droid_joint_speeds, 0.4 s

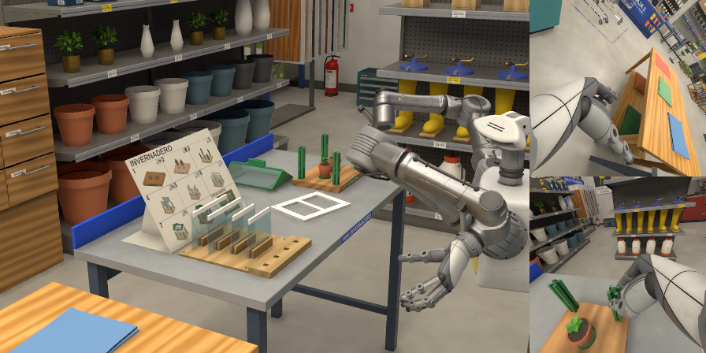R joints 99 101 -85 105 -123 94 -40, 574 -589 127, 62 -20 -76, -29 -96 2, 5, tips 16 35 133, 17 64 135, 7 49 67, -11 46 60. L joints 119 35 78 143 -74 -102 -16, 283 544 157, 93 3 -36, 19 -88 43, 104, tips 9 10 133, 25 -112 135, 6 -113 135, -11 -113 131. Torso joints 441. Base. Camera 170 1956 865, 28 -91 -32, -96 -29 -1

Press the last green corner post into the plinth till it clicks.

[-0.05, -0.01, -0.02, 0.01, -0.02, -0.04, 0.05, 1.00, -0.003, -0.001, 0.002, 0.000, 0.000, 0.000, 0.000, 0.000, 0.000, 0.000, 0.000, 0.000, 0.00, -0.02, 0.00, 0.00, 0.00, 0.01, 0.02, 0.00, 0.000, 0.000, 0.000, 0.000, 0.000, 0.000, 0.000, 0.000, 0.000, 0.000, 0.000, 0.000, -0.001, 0.000, 0.000, 0.000]
